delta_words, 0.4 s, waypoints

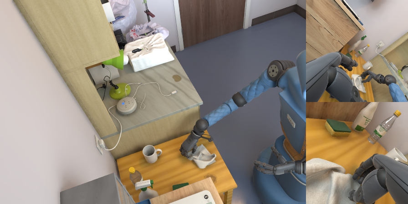R -31 1393 777, -3 100 -2, -86 -3 -50, 25, tips 17 26 124, 25 68 125, 6 68 125, -15 69 121. L 343 1209 620, -57 13 81, 80 -12 58, 96, tips 17 13 122, 29 -106 124, 6 -107 125, -18 -107 121. Camera 1914, -14 74 66, 98 19 0

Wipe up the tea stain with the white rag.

R left 1 away 1 open 1t500500500i500501500m500500500r500500500 L right 0
